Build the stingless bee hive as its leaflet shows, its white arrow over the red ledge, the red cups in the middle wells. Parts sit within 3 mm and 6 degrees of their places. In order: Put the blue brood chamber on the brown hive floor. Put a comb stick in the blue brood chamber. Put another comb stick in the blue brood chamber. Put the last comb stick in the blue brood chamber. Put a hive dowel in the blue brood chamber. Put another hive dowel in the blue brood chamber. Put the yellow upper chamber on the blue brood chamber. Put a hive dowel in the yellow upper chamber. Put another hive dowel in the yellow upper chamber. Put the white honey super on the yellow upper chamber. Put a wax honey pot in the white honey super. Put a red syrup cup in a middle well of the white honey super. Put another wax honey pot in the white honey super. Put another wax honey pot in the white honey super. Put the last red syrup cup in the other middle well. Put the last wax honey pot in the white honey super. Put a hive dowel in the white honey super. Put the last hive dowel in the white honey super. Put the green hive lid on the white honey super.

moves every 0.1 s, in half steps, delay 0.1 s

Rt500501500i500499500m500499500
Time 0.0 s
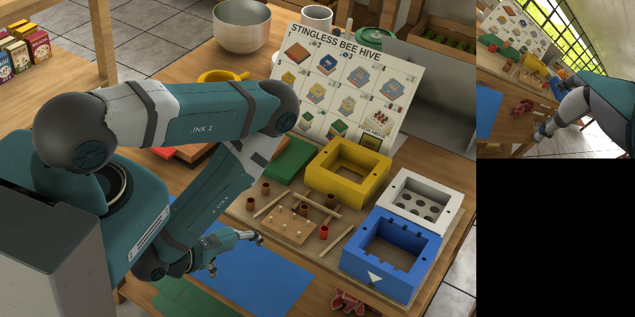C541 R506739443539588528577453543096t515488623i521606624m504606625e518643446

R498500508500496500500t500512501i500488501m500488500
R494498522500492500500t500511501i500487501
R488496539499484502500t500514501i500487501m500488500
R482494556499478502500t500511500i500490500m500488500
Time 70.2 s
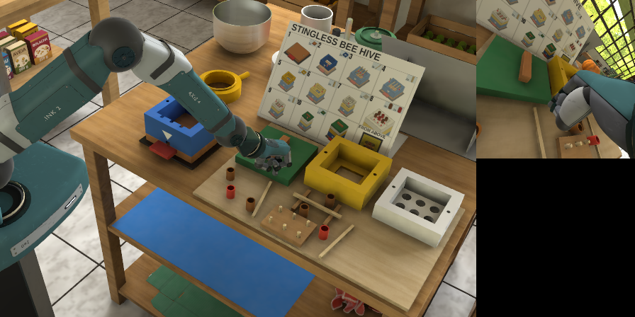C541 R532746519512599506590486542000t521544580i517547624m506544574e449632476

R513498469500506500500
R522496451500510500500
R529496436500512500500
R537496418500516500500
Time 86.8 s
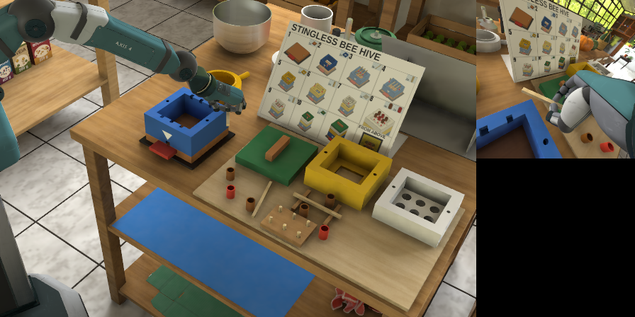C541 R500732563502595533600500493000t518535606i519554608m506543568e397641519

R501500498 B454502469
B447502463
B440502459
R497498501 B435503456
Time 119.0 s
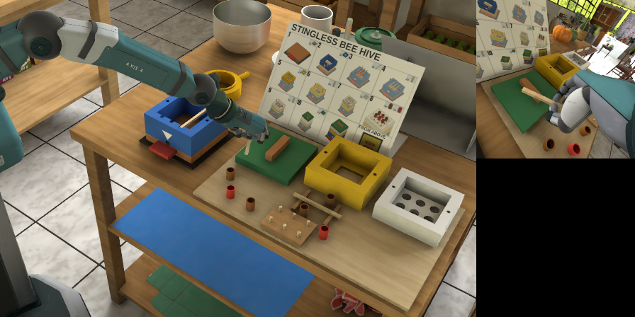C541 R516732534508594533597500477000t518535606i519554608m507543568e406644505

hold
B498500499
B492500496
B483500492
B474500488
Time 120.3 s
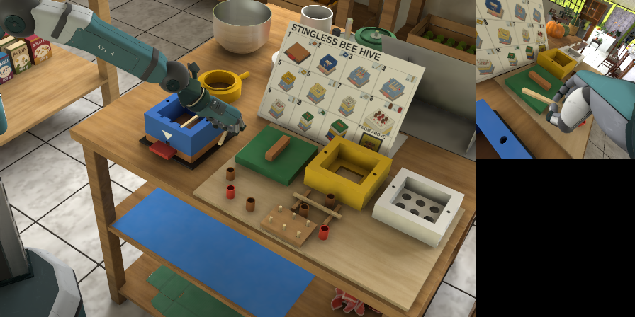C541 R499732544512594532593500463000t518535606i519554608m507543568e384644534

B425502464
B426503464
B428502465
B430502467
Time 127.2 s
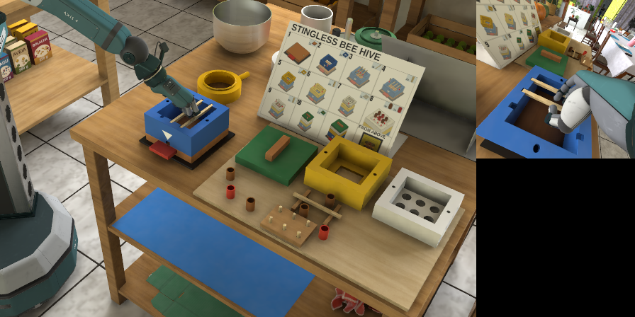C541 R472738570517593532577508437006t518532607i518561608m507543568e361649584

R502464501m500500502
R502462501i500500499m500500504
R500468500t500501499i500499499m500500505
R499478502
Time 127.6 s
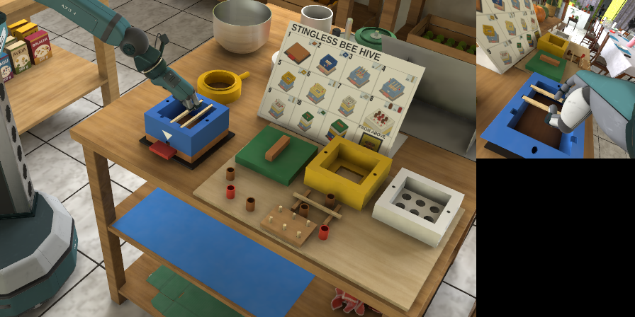C541 R472731570517593532577508437006t518532607i518563608m507543572e360645585

R500486500t500501500i500499500
Rm499500501
hold
Rm500500501
hold
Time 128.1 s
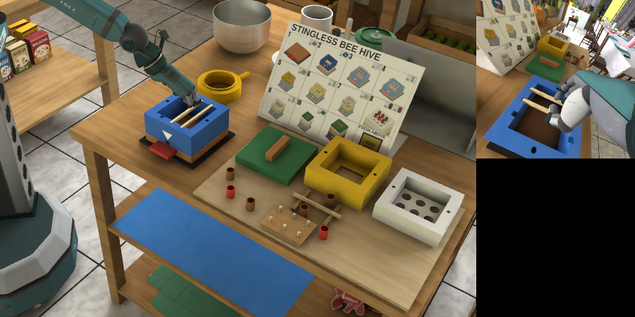C541 R473729570517593532577508437005t518533607i518562608m506543574e360645585

Rt500496505i499505507
Rt500483515i497519516
Rt501467517i496534515
Rt499465511i499536507
Rt498472503i501522501
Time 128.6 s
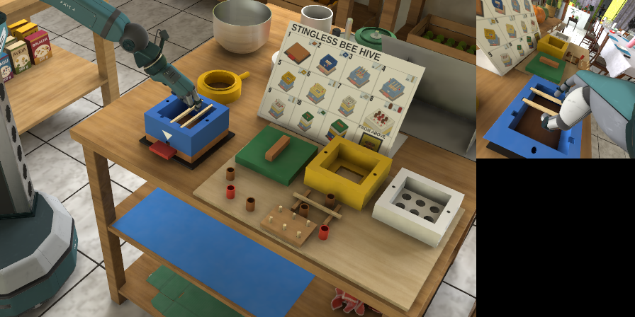C541 R473729570517593532577508437051t518503624i514595625m507543574e360645585

Rt497485499i501509499
Rt498493498i500503499
Rt499498499
hold
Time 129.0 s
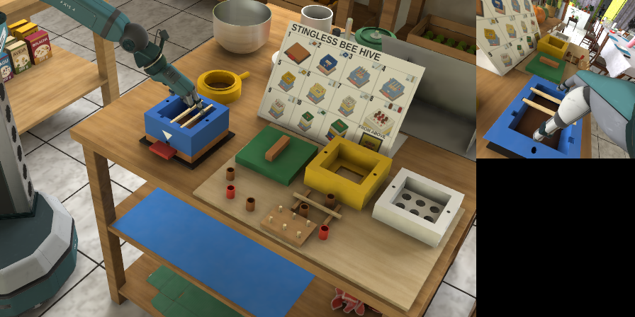C541 R473729570517593532577508437069t515489623i515601625m507543574e360645585

Rt500499500i500504499
hold
hold
hold
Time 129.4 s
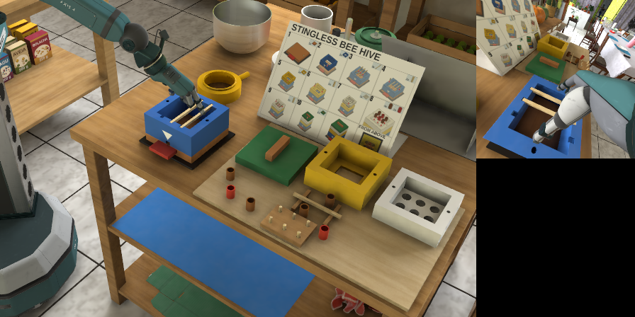C541 R473729570517593532577508437071t515487623i515604624m507543574e360645585

R499496502497496501500t500507501i500492501
R499490502494492499500t500512501i500487501
R499488502487486498500t500513501i500488501
R499492502483480498500t500513500
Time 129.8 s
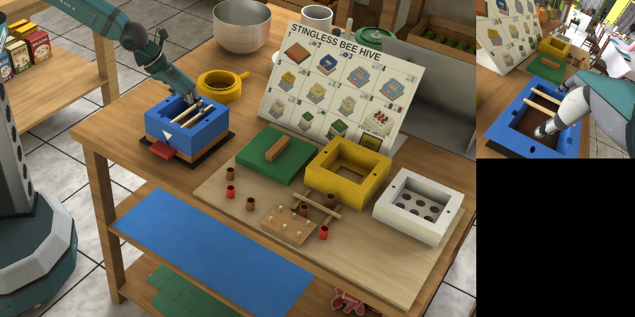C541 R472728570516594529580505441054t515498624i515591626m507543574e359644585

R501496503480474499500t500513500i500493499
R501496503478472500500t500513500i500491499
R501498503476470499500t500512500i500490500
R500498504475470497500t500511500i500488500
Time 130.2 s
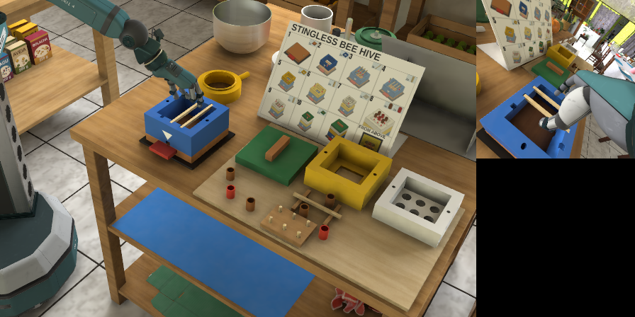C541 R473727570511598517590497457034t515513624i515582625m507543574e359643586

R500498504475470497500t500509500i500488500
R498498504474472499500t500509500i500488500
R498498504474472499500t500509500i500487500
R500500504474472499500t500509500i500495500
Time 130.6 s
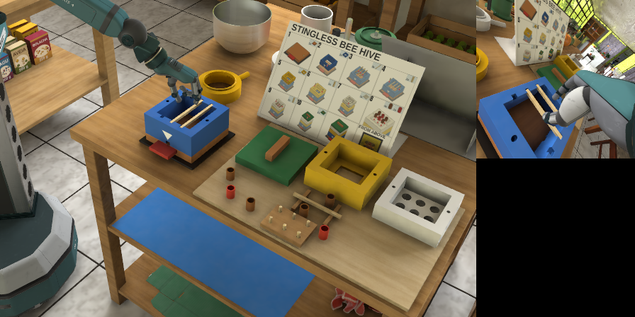C541 R472727570511599501597489479016t515524624i515567626m507543574e358642587

R500500504476474499500t500503500i500494500
R500500504479476498500t500504500
R498498504480480499500t500501499i500497499
R498500504483484498500t500506499i501494498m500500498
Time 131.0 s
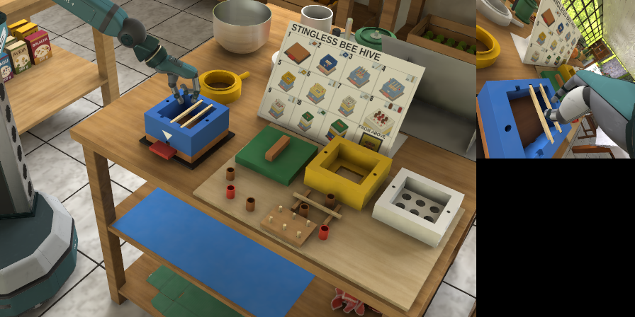C541 R473727570513598487599486498008t515530624i515562626m507543574e358641588

R499500502487486498500t500501500i500498500m499500500
R499500502487488498500t500504499i500496499m500500498
R499500502485486499500m500500497
R499500502482482500500t500500501i500503500m500500501
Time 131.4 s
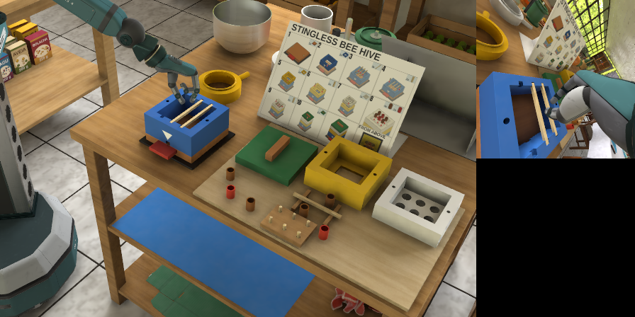C541 R473727570516596478599486509002t515534623i516557624m506543572e358640588

R499500502479478498500
R498502504474476499500
R496502503472474498500
R496504503472474498500
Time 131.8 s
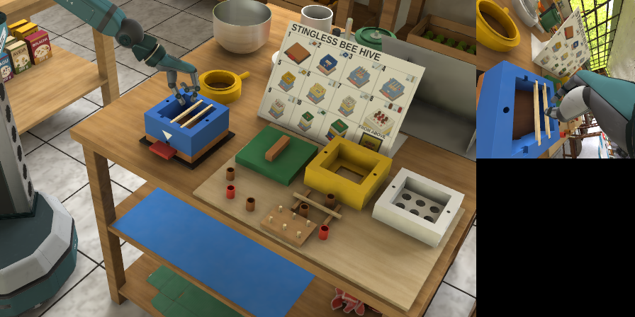C541 R472727571522591465595488528005t515532625i516561625m506543574e358639589

R498504504472476498500
R498506504472476498500
R498504504474478499500
R496504503476480499500
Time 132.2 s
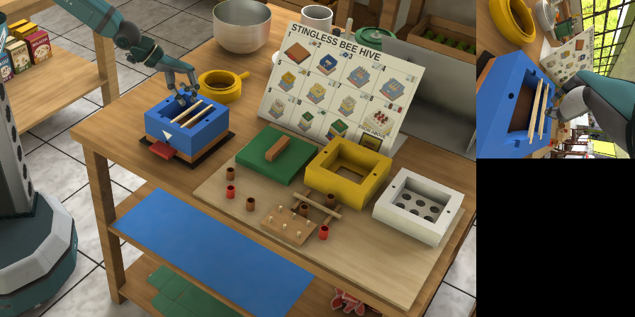C541 R473728571530582452589494546005t515532625i516561625m506543574e357639590

R496504503480484499500
R497504501485488499500
R498504499489492499500
R500502500492494498500
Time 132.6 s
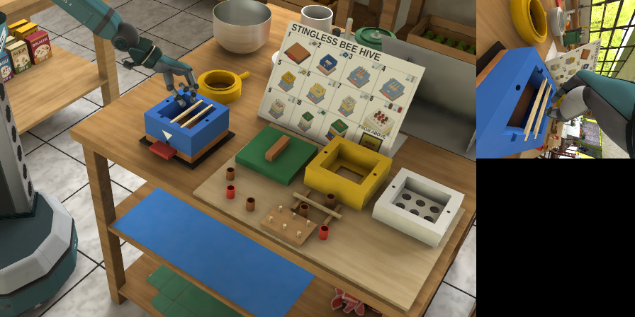C541 R472729571536576446584499554005t515532625i516561625m506543574e357639591

hold
hold
hold
B502500501
B506500504
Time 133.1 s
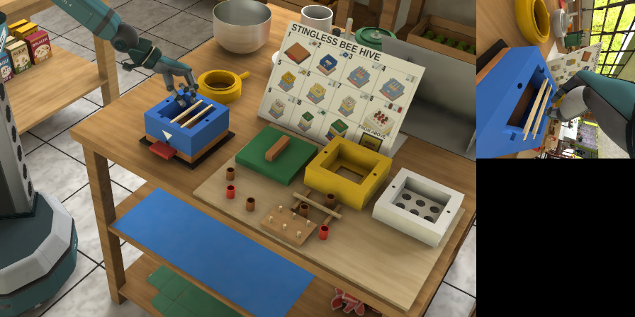C541 R472729571537575445583500556005t515532625i516561625m506543574e357639591

B513500509
B521500514
B528500519
B534501524
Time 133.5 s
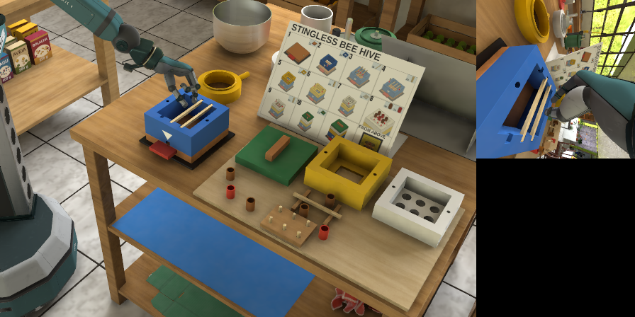C541 R475729570538575446582500558005t515532625i516561625m506543574e359639586

R499500502 B541501529
B547501532
B553502535
B558502540
